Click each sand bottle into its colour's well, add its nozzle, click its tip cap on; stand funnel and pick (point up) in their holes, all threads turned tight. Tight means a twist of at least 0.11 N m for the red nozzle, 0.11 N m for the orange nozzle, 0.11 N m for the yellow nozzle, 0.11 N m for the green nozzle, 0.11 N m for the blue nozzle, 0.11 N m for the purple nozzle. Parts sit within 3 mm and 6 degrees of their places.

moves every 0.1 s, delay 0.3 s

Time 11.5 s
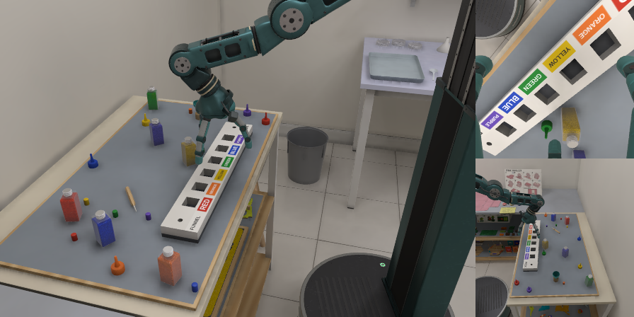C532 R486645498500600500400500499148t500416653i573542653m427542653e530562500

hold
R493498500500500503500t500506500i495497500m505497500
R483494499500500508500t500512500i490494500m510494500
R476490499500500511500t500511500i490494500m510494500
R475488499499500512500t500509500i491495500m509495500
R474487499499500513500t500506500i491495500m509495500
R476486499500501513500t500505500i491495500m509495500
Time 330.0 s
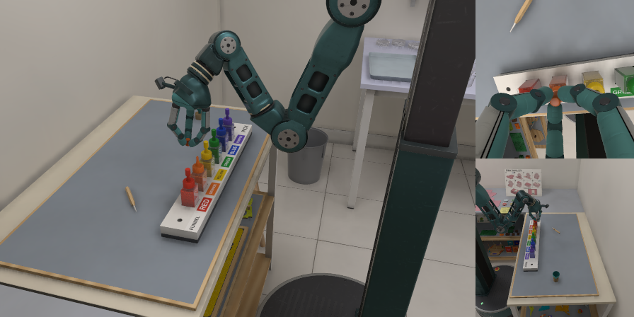C532 R473632479485598491578518559008t500489652i511506652m489506653e536631487

hold
hold
R500502501500500499500
R499505501500500498500
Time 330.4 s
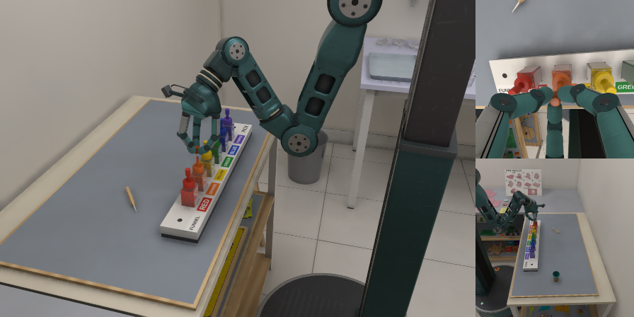C532 R475635477485598490576518562008t500489652i511506652m489506653e539631486

R499506501
R499505501
R500506500
R500508500
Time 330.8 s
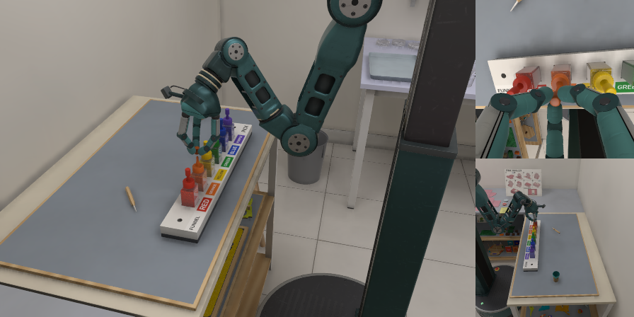C532 R475636477487599490577516562008t500489652i511506652m489506653e539631486

R501506500
hold
hold
hold
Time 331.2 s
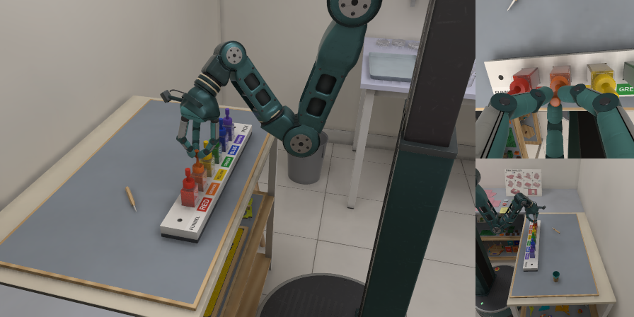C532 R475639477487599490577516562008t500489652i511506652m489506653e542632486

R499506500t500512494i485491491m516490490
R499512500t500520487i475485481m526485480
R499514501t500525484i470482475m531482474
R499513501
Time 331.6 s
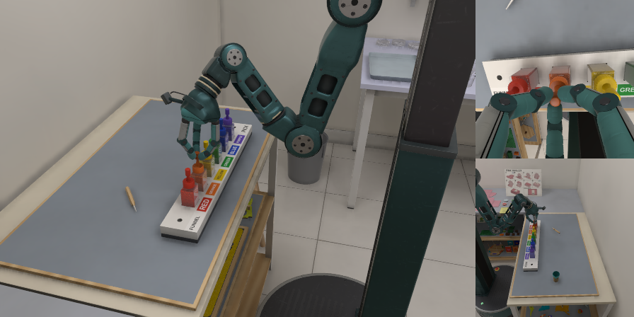C532 R475639477487599490577516562008t500489652i511506652m489506653e542632486

R499514501t500523485i471483477m530483476
R499515501t500524484
hold
hold
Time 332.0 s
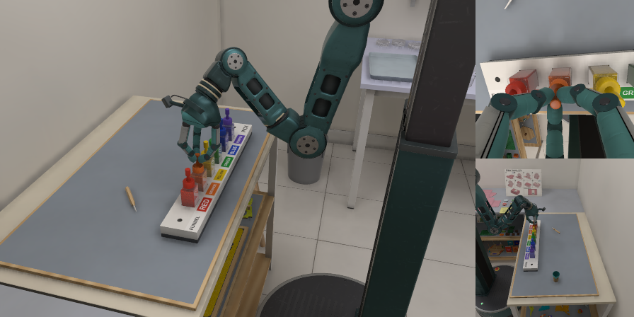C532 R475641477486598490576517562005t500490651i510506651m490506651e544632485

R498509501
R499504501
R498502501
R499500501
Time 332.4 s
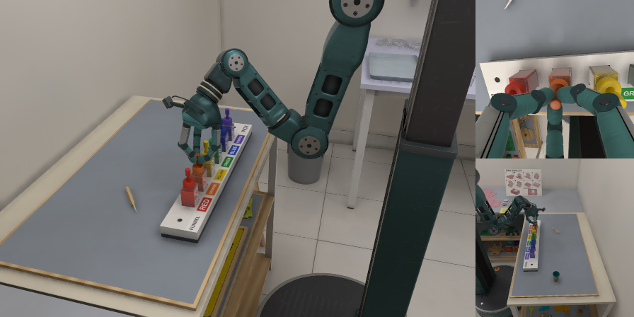C532 R475642477485598490576518562005t500490651i510506651m490506651e544633485

R499500501
hold
hold
R499499501
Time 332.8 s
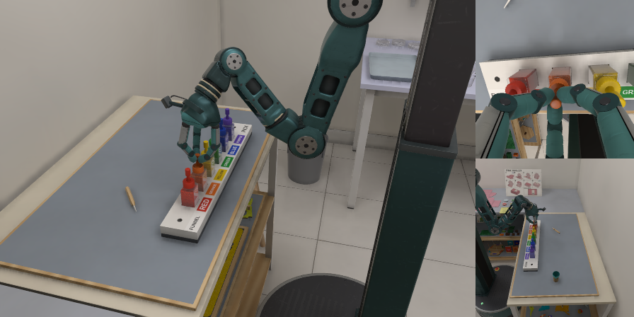C532 R475641477487599490577516562005t500491651i510506651m490506651e543632486

R499498501
hold
hold
Rt500512493i484491490m517490490
R499500501t500501500i499500500m501500500
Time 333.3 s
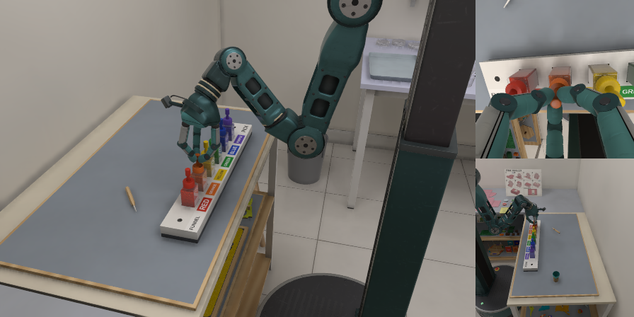C532 R475641477488599490577516562005t500491651i510506651m490506651e543632486

Rt500499500i501500500m499500500
R499498501t500499500i501501500
R499489501t500499499i501501499m499500499
R498478504500502500500t500498499i502501499m499501499
R493467519499509499500t500490500i508504500m493504499
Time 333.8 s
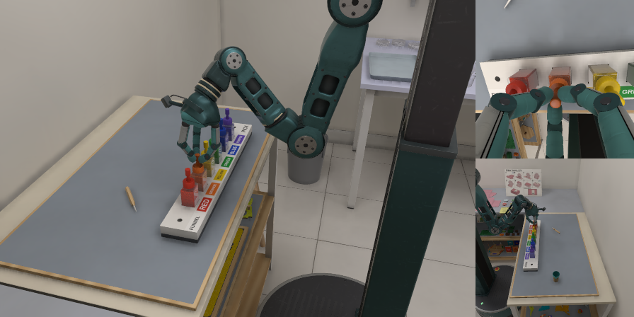C532 R475641477487599490577516562010t500488652i512507652m488507652e543632486

R486464536499518498500t500485501i513507501m487507500
R478472551498523497500t500481501i516509502m484509501
R473486559498524497500t500485501i513508501m487507501
R471495564499522497500
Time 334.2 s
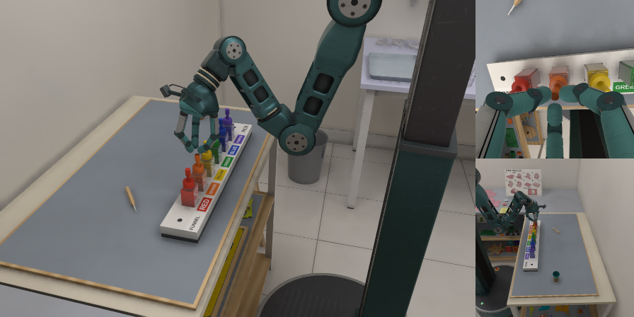C532 R473631482487599491582516555020t500482652i516509651m484509651e531629490

R472500565499520498500t500496500
R476504566500518498500
R480506567500518498500
R485507568501517498500
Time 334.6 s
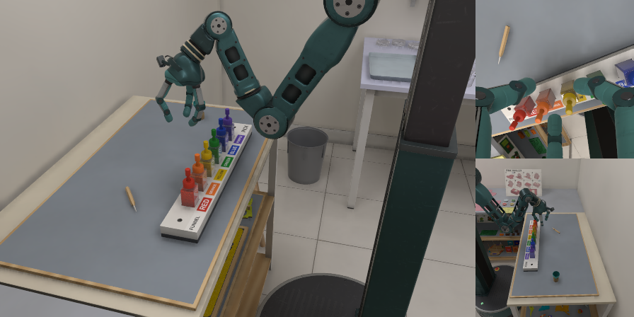C532 R462625506488599492596513526054t500465653i531518652m470518652e521622501

R490509569501516498500
R496511570502515498500
R501512570502515497500
R507512569502515497500
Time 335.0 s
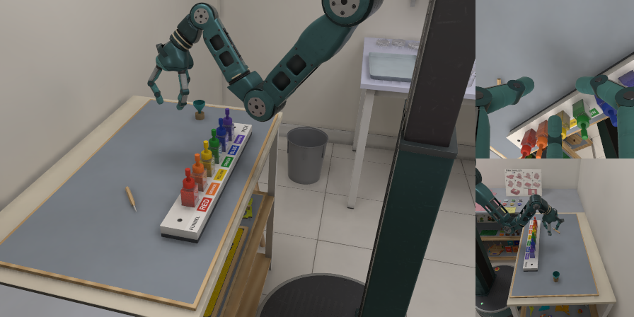C532 R454628538491599494600509498055t500464653i531518652m469518653e517616513

R512513568502514497500
R518515567502514496500
R522518563502513496500
R522527553503511496500
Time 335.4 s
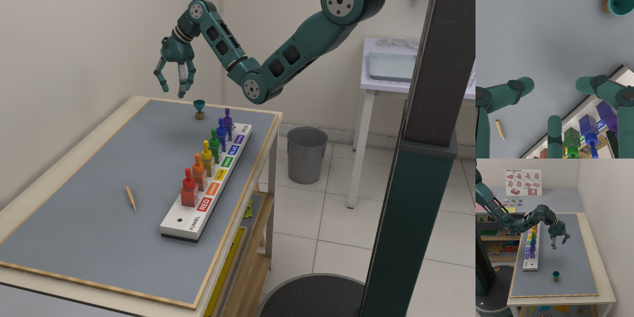C532 R456632563494600496598505480056t500464653i531518652m469518653e518610525

R520536541502509497500
R512537522
R505531507
R500520499502500500500
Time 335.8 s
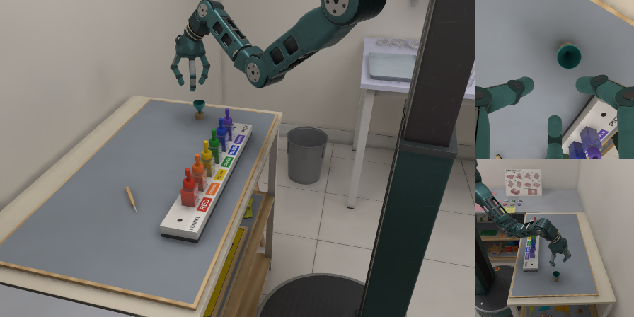C532 R465640587499600498593500463056t500464653i531518652m469518653e521605533

hold
hold
hold
R500509500t500503500i498499500m502499500
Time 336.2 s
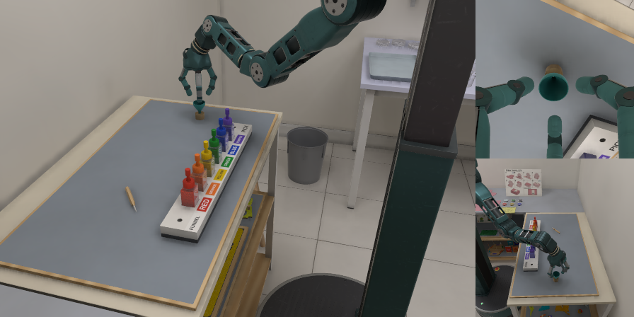C532 R467651591500600500592500460056t500464653i531518652m469518653e522607533

R500518499t500503499i496498499m504498499
R500519498t500507498i491495497m509495497
R500512499t500502500i499499500m502499500
R500505500t500499501m498501501
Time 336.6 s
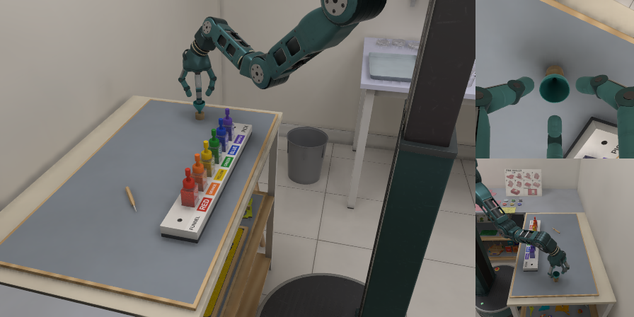C532 R467653591500600500592500460054t500465653i531518652m470518652e523608532

hold
R500500500
hold
Rt500503500i498499500m502499500
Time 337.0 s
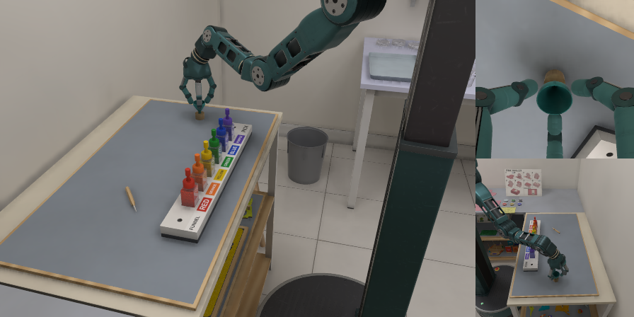C532 R467658591500600500592500460048t500468652i528516652m472516652e523608532

Rt500505500i496498500m504498500
R500501500t500505500
Rt500505500i496498500m504498500
Rt500505500i496498500m504498500
Rt500505500i496498500m504498500
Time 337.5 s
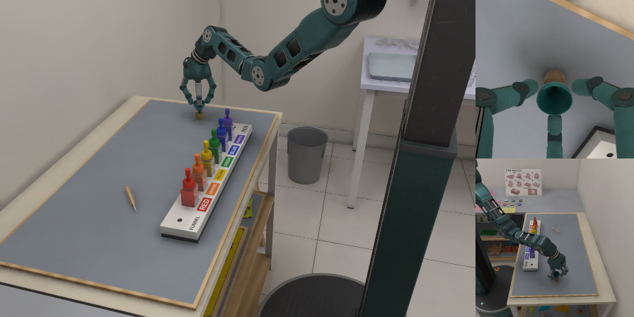C532 R467658591500600500592500460041t500472653i525515652m474515652e523608531

R500499500t500503499i497498499m503498499
R500496500t500507497i491495496m509495496
R500491500t500512495i485491493m515491493
R500486500t500513494i484491492m517490492
R500483500m516491493
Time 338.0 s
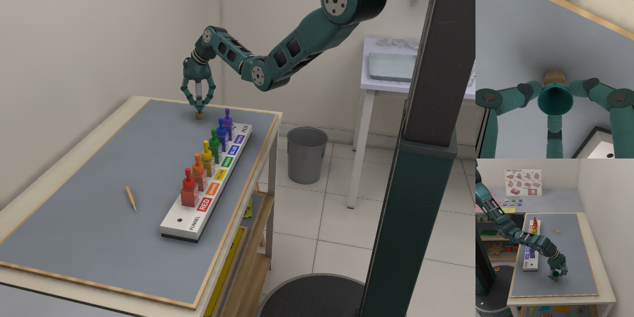C532 R467657591500600500592500460037t500474653i524514652m476514653e523608532

R500481500i485491493
R498478498
R492473490499497500500
R484471479499494500500
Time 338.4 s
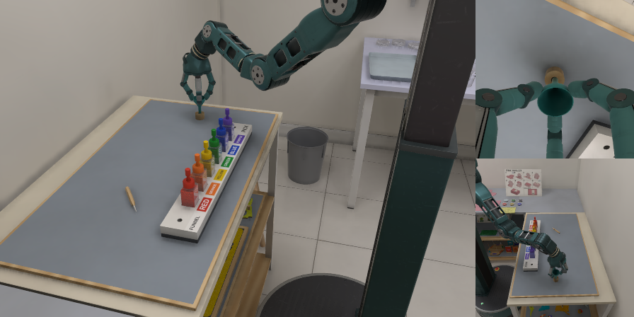C532 R467652591500600500592500460035t500475652i523513652m477513652e522607532

R476478466500490500500
R471487456500488500500
R470495450499487500500
R472497449499487500500
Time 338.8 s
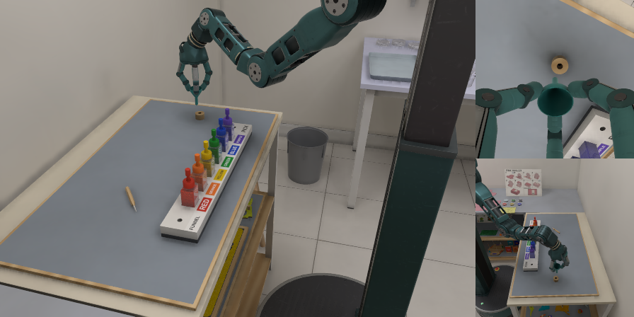C532 R463641585499600500594500465035t500475652i523513652m477513652e519606531

R475498448499486500500
R478498447499486500500
R481499446499486500500
R483499445499487500500
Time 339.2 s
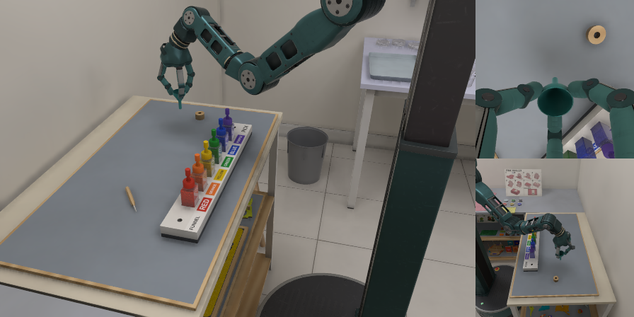C532 R451639565500600499599500484035t500475652i523513652m477513652e513609522

R486499444499486500500
R488500443499486500500
R492500443500486500500
R494500443500485500500
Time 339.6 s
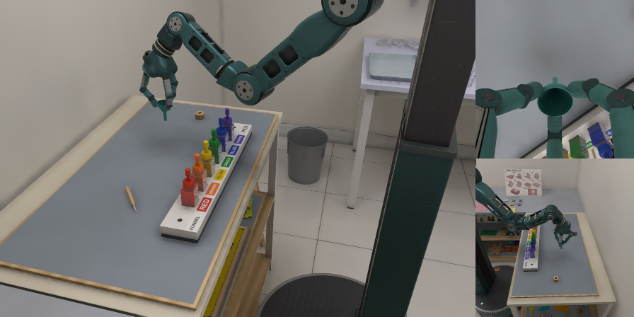C532 R443638542500600499600500503035t500475652i523513652m477513652e510612512

R497499443499485500500
R500500443499485500500
R504500442499485500500
R507500442500485500500
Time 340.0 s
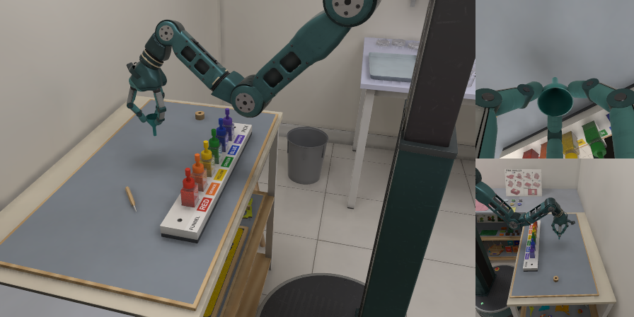C532 R440638518500600499597500524035t500475652i523513652m477513652e509615502

R510500443500485500500
R513500444500484500500
R516500445499484500500
R519501446499484500500
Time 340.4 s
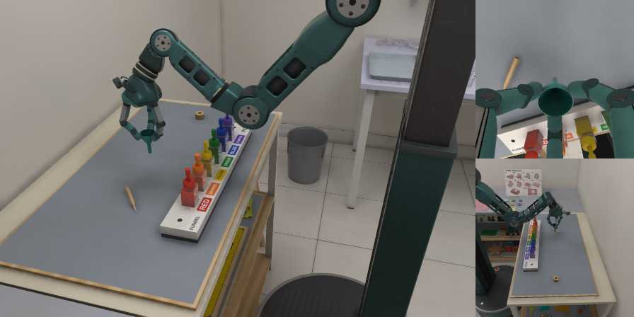C532 R442638495500600499590500544035t500475652i523513652m477513652e511618491

R522501447500484500500
R525501448500483500500
R528501450500483500500
R531503453500484499500
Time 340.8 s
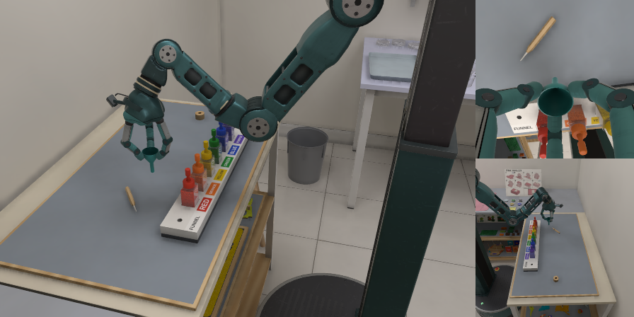C532 R449638472500600499577500564035t500475652i523513652m477513652e515621482

R531509458500485499500
R528515465500486500500
R517520480
R507520493499497500500
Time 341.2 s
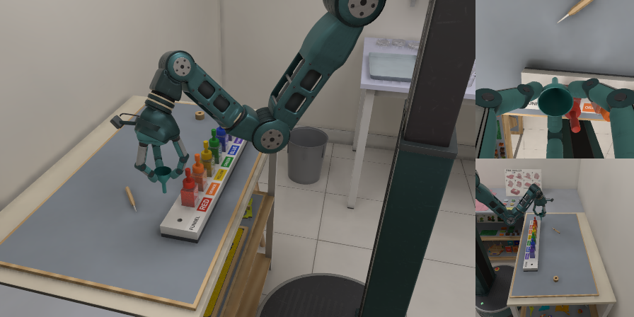C532 R461639452500600500560500580035t500475652i523513652m477513652e522624474

R500514500
hold
R499500500500500500500
R500499500
